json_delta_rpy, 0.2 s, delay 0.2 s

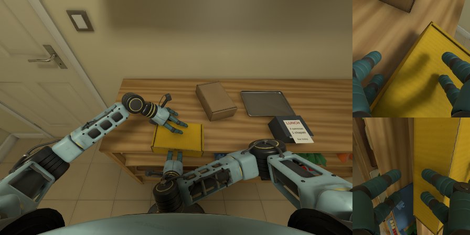R 310 5 896, 67 -7 -74, 74 -7 67, 26, tips 18 -21 131, 19 21 132, -19 21 131, -19 -21 131. L 469 -5 943, 9 -72 -69, -85 -41 32, 80, tips 18 48 131, 19 -48 132, -19 -49 131, -19 49 131. Base. Head 0 54. Camera 126 1 1462, 58 0 -81, 0 -100 0

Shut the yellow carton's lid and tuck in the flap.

{"right": {"position": {"x": 6.6, "y": -5.9, "z": 0.0}, "rotation": {"roll": 0.0, "pitch": 0.1, "yaw": 0.9}}, "left": {"position": {"x": 0.3, "y": 16.2, "z": 9.1}, "rotation": {"roll": 6.0, "pitch": 1.0, "yaw": -4.7}, "grip": 0.57, "thumb": {"thumb_x": 0.0, "thumb_y": -6.3, "thumb_z": 0.0}, "index": {"index_x": 0.0, "index_y": 5.7, "index_z": 0.0}, "middle": {"middle_x": 0.0, "middle_y": 5.9, "middle_z": 0.0}, "ring": {"ring_x": 0.0, "ring_y": -4.9, "ring_z": -0.3}}}
